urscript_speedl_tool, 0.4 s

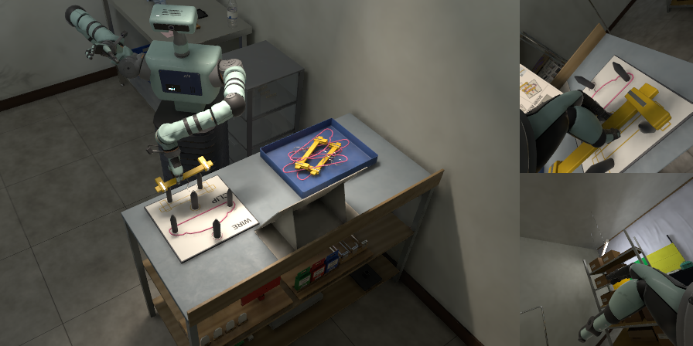R -555 938 1568, 48 6 -88, -74 -51 -44, 81, tips 13 -10 103, 18 89 104, 3 90 105. L -316 1385 1387, -13 97 19, -57 -23 79, 9, tips 13 -25 104, 13 -54 105, 5 -38 53. Base. Camera 2349, 1 69 72, 100 -2 0

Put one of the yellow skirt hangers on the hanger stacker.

speedl(in_tool([0.000, 0.000, 0.000, 0.00, 0.00, 0.00]), a=5) # right
rq_move(0) # right
set_thumb([0.000, 0.000, 0.000]) # right
set_index([0.000, 0.000, 0.000]) # right
set_middle([0.000, 0.000, 0.000]) # right
speedl(in_tool([-0.002, -0.003, 0.003, 0.10, 0.03, 0.01]), a=5) # left
rq_move(255) # left
set_thumb([0.000, 0.000, 0.000]) # left
set_index([0.000, 0.000, 0.000]) # left
set_middle([0.000, 0.000, 0.000]) # left
set_base([0.000, 0.000, 0.000])
